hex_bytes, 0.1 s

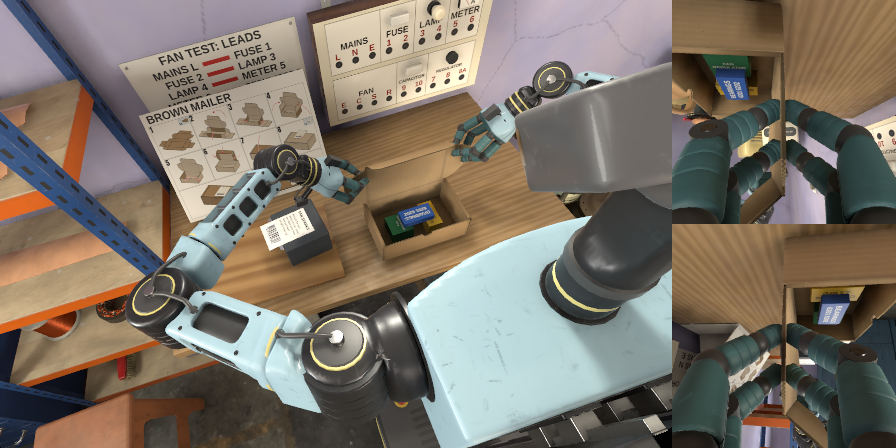R 213 626 606, -71 70 -9, 17 5 -98, 0, tips 19 -6 129, 19 6 130, -19 6 130, -19 -6 131. L -29 628 537, 64 70 31, -39 -5 92, 0, tips 19 5 130, 19 -7 130, -19 -7 130, -19 5 131. Base. Camera 1559, -10 82 56, 99 12 0

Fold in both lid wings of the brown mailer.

80381B80489F80A8AFFF28008008008007FF80F8008008008007F48048027E3804751804753FFF800800800800800800800800800800800800800800800
